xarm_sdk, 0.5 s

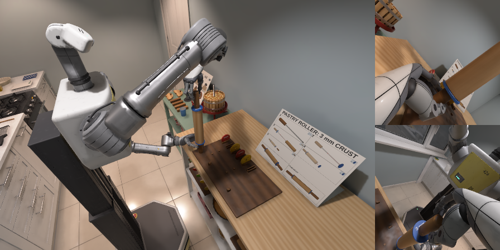R 498 44 1289, 0 1 -100, -92 -39 0, 43, tips 14 21 134, 26 81 136, 7 80 135, -11 43 71. L 501 51 926, 31 -95 1, -95 -31 -2, 24, tips 15 -27 134, 24 -68 135, 7 -68 134, -11 -68 132. Base. Camera 165 -694 1752, 27 73 -63, 90 -42 -10
right.set_servo_cartesian([497.6, 44.3, 1288.5, -179.8, 0.8, -67.1])
right.set_gripper_position(357)
right.move_thumb(13.6, 20.7, 134.4)
right.move_index(26.0, 80.6, 135.6)
right.move_middle(7.3, 80.3, 135.3)
right.move_ring(-10.9, 43.1, 71.2)
left.set_servo_cartesian([501.1, 50.6, 926.4, -74.5, -88.7, -177.6])
left.set_gripper_position(201)
left.move_thumb(14.8, -27.3, 133.9)
left.move_index(24.4, -67.6, 135.1)
left.move_middle(6.5, -68.3, 134.5)
left.move_ring(-10.9, -68.0, 131.6)
base.move(0.0, 0.0, 0.0)

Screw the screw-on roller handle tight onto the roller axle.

right.set_servo_cartesian([497.3, 44.8, 1289.3, -180.0, 0.0, -33.2])
right.set_gripper_position(325)
right.move_thumb(13.7, 23.0, 134.4)
right.move_index(25.8, 78.3, 135.4)
right.move_middle(7.1, 79.2, 135.3)
right.move_ring(-10.9, 43.3, 71.6)
left.set_servo_cartesian([500.6, 51.6, 924.3, -83.5, -88.7, -168.5])
left.set_gripper_position(82)
left.move_thumb(13.7, -60.3, 122.0)
left.move_index(22.2, -49.4, 128.1)
left.move_middle(6.1, -58.0, 129.9)
left.move_ring(-11.6, -62.3, 129.8)
base.move(0.1, 0.0, 0.0)
